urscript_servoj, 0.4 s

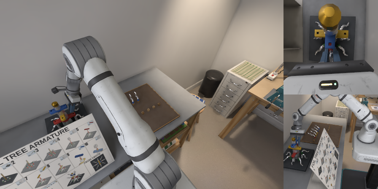R joints -7 45 91 33 48 68, 644 165 129, -4 41 -91, 100 10 0, 13. Torso joints 529. Base. Camera -10 104 781, 57 -39 -72, -57 -82 0
servoj([-0.1259, 0.7934, 1.5796, 0.5801, 0.8402, 1.1904])
rq_move(224)
set_torso([0.529])
set_base([0.000, 0.000, 0.0000])

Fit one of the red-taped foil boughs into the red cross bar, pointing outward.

servoj([-0.1303, 0.8039, 1.5834, 0.5890, 0.8270, 1.1814])
rq_move(227)
